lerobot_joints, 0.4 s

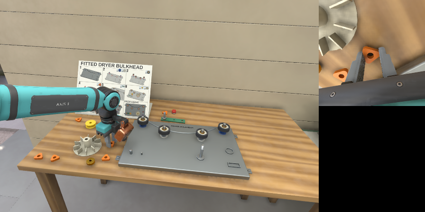R joints 10 -10 120 0 70 83, 530 -84 17, 0 0 -100, 100 -6 0, 28. Camera 29 -547 595, 78 36 -50, 44 -90 4
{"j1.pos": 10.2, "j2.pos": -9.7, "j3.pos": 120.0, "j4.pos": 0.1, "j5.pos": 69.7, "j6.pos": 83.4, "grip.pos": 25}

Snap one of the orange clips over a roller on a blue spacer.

{"j1.pos": 10.8, "j2.pos": -8.4, "j3.pos": 110.6, "j4.pos": 0.1, "j5.pos": 77.6, "j6.pos": 80.1, "grip.pos": 0}
